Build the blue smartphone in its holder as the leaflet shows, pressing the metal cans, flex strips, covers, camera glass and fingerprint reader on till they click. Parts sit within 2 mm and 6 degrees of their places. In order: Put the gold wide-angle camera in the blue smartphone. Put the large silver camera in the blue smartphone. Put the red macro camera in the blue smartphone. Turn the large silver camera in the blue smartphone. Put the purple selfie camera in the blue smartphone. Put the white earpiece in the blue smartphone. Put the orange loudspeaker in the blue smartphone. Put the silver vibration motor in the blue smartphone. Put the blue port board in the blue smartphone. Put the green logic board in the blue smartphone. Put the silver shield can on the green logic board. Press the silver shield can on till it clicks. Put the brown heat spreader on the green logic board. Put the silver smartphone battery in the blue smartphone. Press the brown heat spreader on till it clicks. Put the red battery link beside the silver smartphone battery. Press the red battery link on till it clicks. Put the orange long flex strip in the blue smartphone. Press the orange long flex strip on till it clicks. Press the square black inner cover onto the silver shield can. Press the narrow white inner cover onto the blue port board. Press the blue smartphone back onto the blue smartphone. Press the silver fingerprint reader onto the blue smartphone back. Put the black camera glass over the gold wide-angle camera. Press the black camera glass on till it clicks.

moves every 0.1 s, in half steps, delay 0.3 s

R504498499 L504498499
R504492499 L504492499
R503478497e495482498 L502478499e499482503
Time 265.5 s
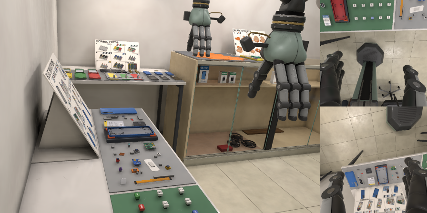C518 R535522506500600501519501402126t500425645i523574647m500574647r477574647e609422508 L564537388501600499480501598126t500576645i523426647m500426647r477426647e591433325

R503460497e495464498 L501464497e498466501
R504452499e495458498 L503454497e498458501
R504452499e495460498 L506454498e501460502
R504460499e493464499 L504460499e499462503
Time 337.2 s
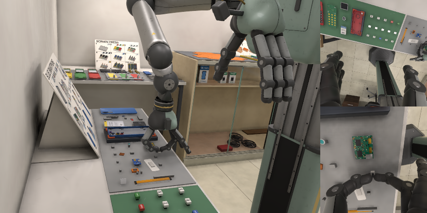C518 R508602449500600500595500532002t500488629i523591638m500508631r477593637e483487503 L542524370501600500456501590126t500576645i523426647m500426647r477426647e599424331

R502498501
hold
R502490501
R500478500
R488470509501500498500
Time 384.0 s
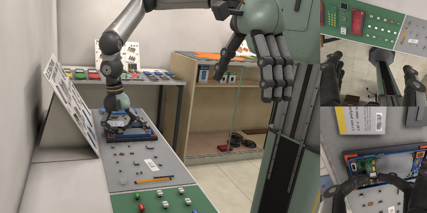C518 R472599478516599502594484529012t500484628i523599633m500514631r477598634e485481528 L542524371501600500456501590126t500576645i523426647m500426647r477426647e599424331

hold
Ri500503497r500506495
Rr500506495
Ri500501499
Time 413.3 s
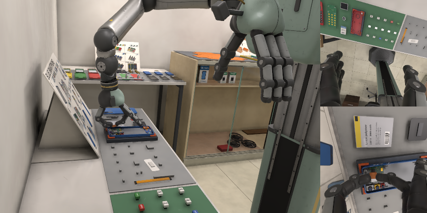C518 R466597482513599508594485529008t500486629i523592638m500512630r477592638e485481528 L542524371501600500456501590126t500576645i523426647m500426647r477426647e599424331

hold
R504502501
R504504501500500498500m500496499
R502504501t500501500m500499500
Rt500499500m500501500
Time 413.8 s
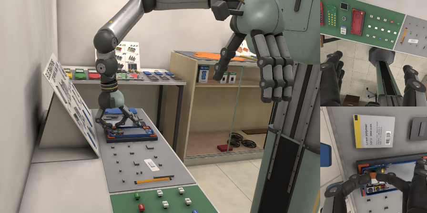C518 R466598482513599508595485529008t500486629i523592638m500512630r477592638e485482527 L542524371501600500456501590126t500576645i523426647m500426647r477426647e599424331

hold
Rt500498500m500501499
Rt500498500m500502500
Rt500497500
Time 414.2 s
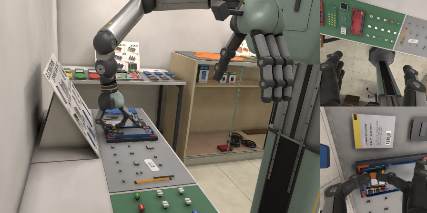C518 R466599483514599508594484529008t500486629i523592638m500512631r477592638e485482527 L542524371501600500456501590126t500576645i523426647m500426647r477426647e599424331

hold
hold
Rt500498501
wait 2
R502494501
R502488501
R502488500t500500501i500503498m500501500r500503498
R502490500t500501500i500506495r500506495
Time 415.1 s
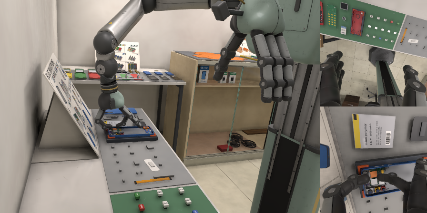C518 R466599483514599508594484529013t500483628i523592638m500514631r477592638e485482527 L542524371501600500456501590126t500576645i523426647m500426647r477426647e599424331

Rr500506495
R502496501
Ri500504497r500504496
hold
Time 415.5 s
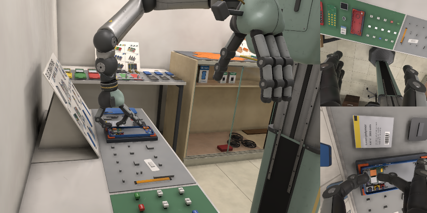C518 R466597482514599508594484529014t500483629i523594637m500514631r477595636e485481528 L542524371501600500456501590126t500576645i523426647m500426647r477426647e599424331

Rt500502500i500508493m500498500r500508493
Rt500505500m500495500
Rr500507494
Rt500505500m500495500
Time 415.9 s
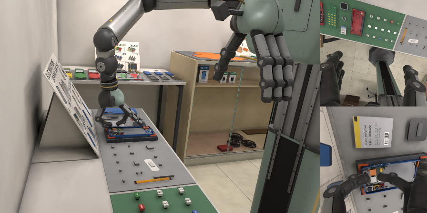C518 R466597483514599508594484529014t500483629i523597634m500515631r477595636e485481528 L542524371501600500456501590126t500576645i523426647m500426647r477426647e599424331

Rt500504500m500495500
Rt500504500m500495500
Rt500504500m500495500
Rt500504500
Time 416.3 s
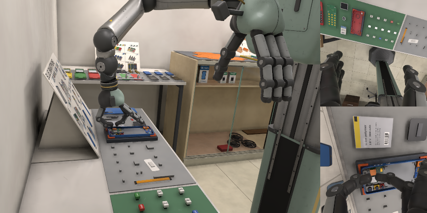C518 R466597483514599508594484529004t500488629i523600632m500510631r477600631e485481528 L542524371501600500456501590126t500576645i523426647m500426647r477426647e599424331

R502498500498502500500t500501499m500497499
R502500500498506500500t500506496i500501499m500489493r500500499
R504500501497508505500t500512491i500498502m500480485r500497502
R504502501498512507500t500516488i500495504m500476480r500494504
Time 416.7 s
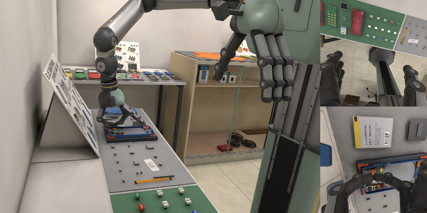C518 R466597483514599508594484529000t500491630i523600632m500506631r477600631e485481528 L542524371501600500456501590126t500576645i523426647m500426647r477426647e599424331

R504502501496514507500i500493505r500494504
R502502501496516509500i500493505m500477481r500496503
R502504501497516511500i500493505r500499501
R504504499496516509500i500493504
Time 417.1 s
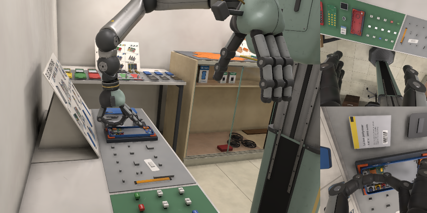C518 R466597482511599505597488522000t500493628i523596635m500504630r477593637e486482531 L542524371501600500456501590126t500576645i523426647m500426647r477426647e599424331

R504502501496514509500i500494504r500501499e502496508
R504502501498512509500
R502502500498510507500i500496502r500499500
R502506500499508504500i500498501r500497502
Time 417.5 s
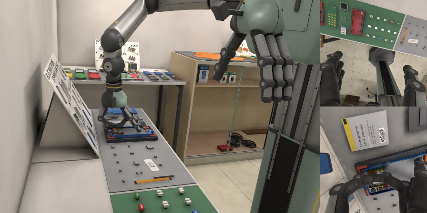C518 R466599483504600501599496511000t500493628i523588641m500504630r477589640e487483535 L542524371501600500456501590126t500576645i523426647m500426647r477426647e599424331

R502510501r500495503
R502512500i500495502
R504514499i500495503r500496502
Ri500494503
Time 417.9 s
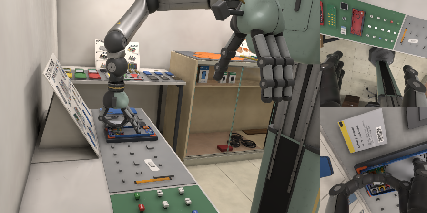C518 R466599483501600501600499504000t500493628i523587641m500504630r477589640e488482536 L542524371501600500456501590126t500576645i523426647m500426647r477426647e599424331

Ri500493504r500495503
Rr500494504
Rr500493504
R502506501r500495503
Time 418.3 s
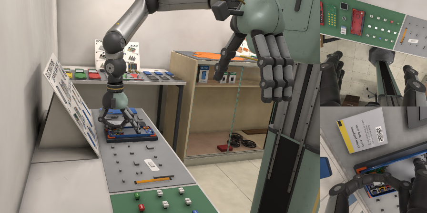C518 R466600483503600501600497504000t500493628i523588640m500504630r477589640e488482535 L542524371501600500456501590126t500576645i523426647m500426647r477426647e599424331

R502492501498500507500i500493504r500496502
R501476504498494507500t500514490i500495503m500477482r500496502
R499472513500472506500t500505495i500501500m500488490r500502499
R499476521499448504500t500486503i500513492m500511501r500512492
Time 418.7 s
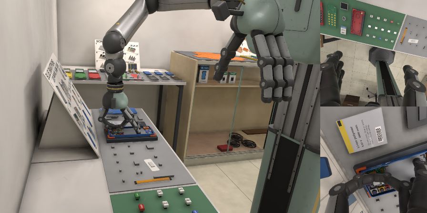C518 R466599483503600501600497505000t500493628i523586641m500504630r477588640e487482535 L542524371501600500456501590126t500576645i523426647m500426647r477426647e599424331

R499484527499436502500t500475504i500517488m500526504r500513491
R497490530500430502500t500476505i500514489m500527505r500511492
R497496530500426502500t500480502i500509493m500524503r500509492
R497498528500426500500i500506495r500506495e508502516
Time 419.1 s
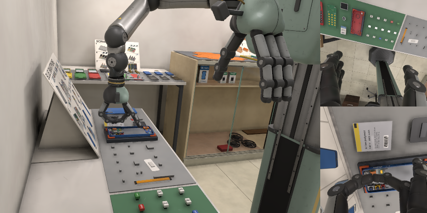C518 R466595486500600500595500531000t500488628i523590639m500506629r477591638e489479540 L542524371501600500456501590126t500576645i523426647m500426647r477426647e599424331

R497496528500428500500m500506500
R497498530500430502500r500504497
R497498530500428502500t500498501r500502498
R497496530500428500500i500503498e511504520
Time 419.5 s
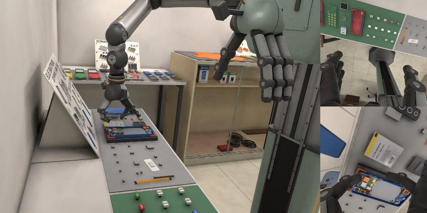C518 R465594492500600500565500576048t500467631i523602629m500533633r477600631e491478544 L542524371501600500456501590126t500576645i523426647m500426647r477426647e599424331

R496498526500432500500
R499500527500436500500i500502498
R499500521500446500500e507504511
R500504516500458500500e506512509
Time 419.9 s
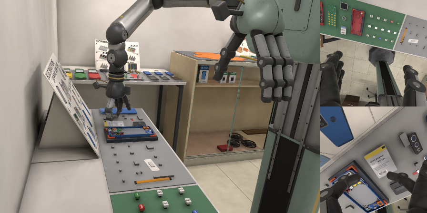C518 R464594498500600500518500598052t500464632i523601630m500534634r477603629e493477549 L542524371501600500456501590126t500576645i523426647m500426647r477426647e599424331

R501510510500474502500
R501514504500488502500
hold
hold
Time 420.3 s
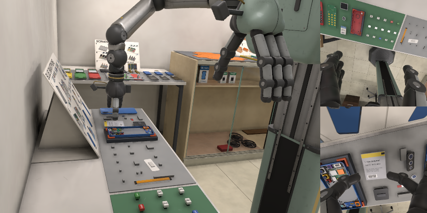C518 R463595503500600500481500598052t500464632i523603629m500534634r477603629e495478552 L542524371501600500456501590126t500576645i523426647m500426647r477426647e599424331

R504498499500500500500
hold
R502500500
R502506500
R502514501
R500518502
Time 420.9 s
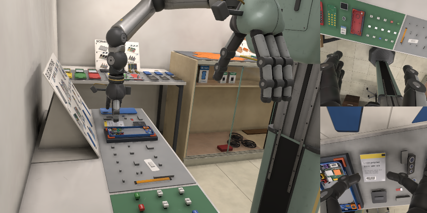C518 R463597503500600500478500597052t500464632i523603629m500534634r477603629e495479552 L542524371501600500456501590126t500576645i523426647m500426647r477426647e599424331

R500518502
R502514501
R502508500
R502502500
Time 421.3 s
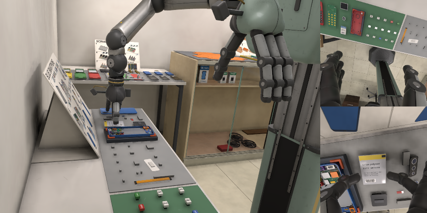C518 R463600503500600500478500597052t500464632i523603629m500534634r477603629e495480551 L542524371501600500456501590126t500576645i523426647m500426647r477426647e599424331

hold
hold
hold
hold
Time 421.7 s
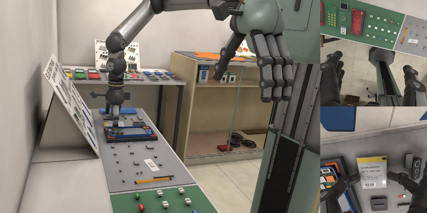C518 R463602503500600500478500597052t500464632i523603629m500534634r477603629e494482550 L542524371501600500456501590126t500576645i523426647m500426647r477426647e599424331

hold
R501496498
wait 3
R502502501
R502506501t500502497m500499498
Rt500505497m500495497
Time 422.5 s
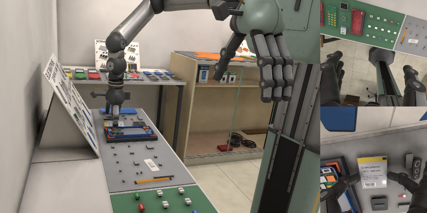C518 R463602503500600500478500597052t500464632i523603629m500534634r477603629e494481550 L542524371501600500456501590126t500576645i523426647m500426647r477426647e599424331

R502500501t500500499m500499500
Rt500502500i500498501m500497500r500499501
Rt500503500i500494505m500495500r500495504
Ri500494505r500494505
Rt500504499i500495504m500495499r500494505
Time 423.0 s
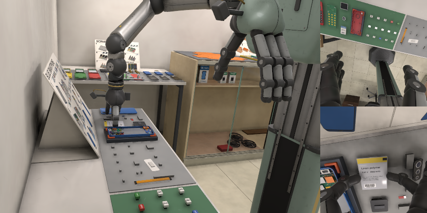C518 R463603503500600500478500597049t500465630i523603629m500532632r477603629e494482550 L542524371501600500456501590126t500576645i523426647m500426647r477426647e599424331

Ri500494504r500494505
Rt500505499i500494505m500495499r500494505
Ri500494504m500494499r500493505
Rt500506498i500493504m500493498r500495503
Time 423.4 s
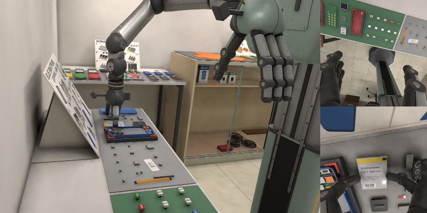C518 R463603503500600500478500597049t500465631i523597634m500532632r477597634e494482550 L542524371501600500456501590126t500576645i523426647m500426647r477426647e599424331

hold
R502498500t500507498i500493504m500492498r500494504
R504488499
R503478497r500493504
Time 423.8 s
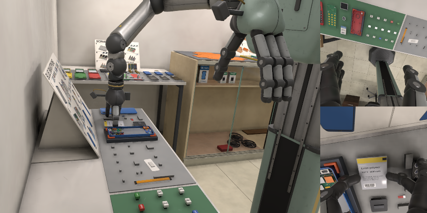C518 R463602504500600501478499597049t500465631i523591637m500532632r477593637e494482550 L542524371501600500456501590126t500576645i523426647m500426647r477426647e599424331

R501476498t500506498i500494503r500493504
R502478500i500494503m500491497r500495503
R504486499i500495503r500494503
hold
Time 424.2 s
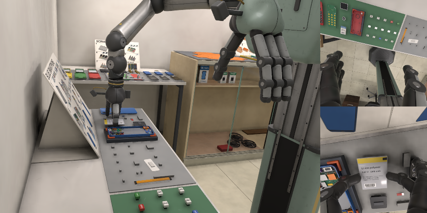C518 R463600503500600500478500597049t500466631i523586641m500532633r477587641e495481550 L542524371501600500456501590126t500576645i523426647m500426647r477426647e599424331

Ri500496502r500497501
Rr500497501
R502496500
R502484500
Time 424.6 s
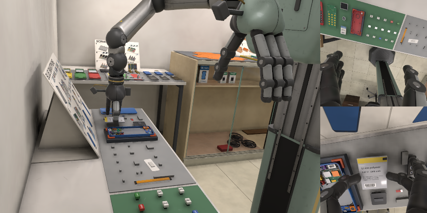C518 R463598503500600500478500597049t500466631i523581643m500532633r477581644e495480551 L542524371501600500456501590126t500576645i523426647m500426647r477426647e599424331

R505470497
R520464482499498504500
R539466467500496506500
R557482448499494511500
R569498437499494513500e486504477
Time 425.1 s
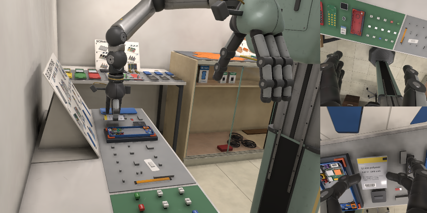C518 R463595503500600500478500597049t500466631i523578644m500532633r477578645e496479552 L542524371501600500456501590126t500576645i523426647m500426647r477426647e599424331

R569506439499494511500e481508468
R558506446498494509500e481510468
R547508457498496507500
R535512468498496507500
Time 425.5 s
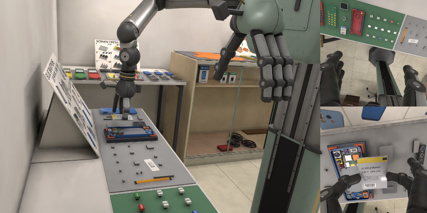C518 R474591493492600499474499597049t500466631i523578644m500532633r477578645e495478552 L542524371501600500456501590126t500576645i523426647m500426647r477426647e599424331

R523514484
R509514496
hold
hold
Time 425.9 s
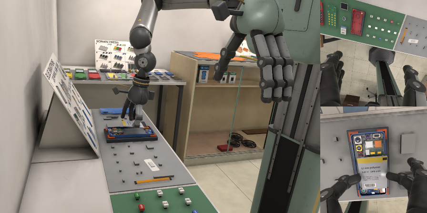C518 R483594483486599498471498596049t500466631i523578644m500532633r477578645e492481546 L542524371501600500456501590126t500576645i523426647m500426647r477426647e599424331

R502498500
hold
hold
R502504501
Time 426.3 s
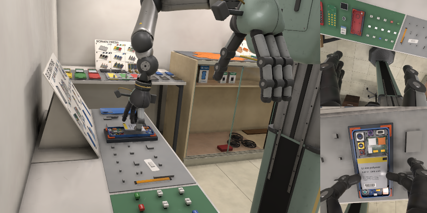C518 R484596482486599497470498595049t500466631i523578644m500532633r477578645e492482545 L542524371501600500456501590126t500576645i523426647m500426647r477426647e599424331

R500508502
R502508501
R502504500498500499500
R502502500
hold
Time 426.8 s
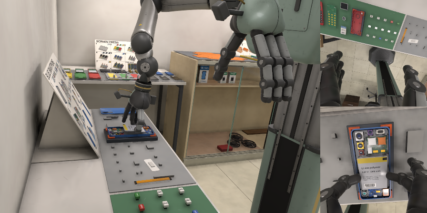C518 R484597483486599498470498595049t500466631i523578644m500532633r477578645e492482545 L542524371501600500456501590126t500576645i523426647m500426647r477426647e599424331

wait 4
R502500501
R502502501
R504500501
hold
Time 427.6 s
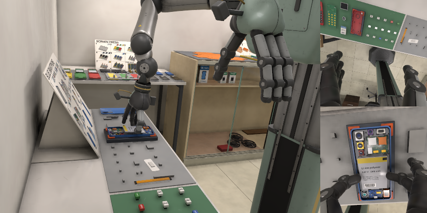C518 R484598482487599496470499595049t500466631i523578644m500532633r477578645e492483545 L542524371501600500456501590126t500576645i523426647m500426647r477426647e599424331

R504498501
Rt500504499m500493498
Rt500501499m500498499
Rt500500501m500500501
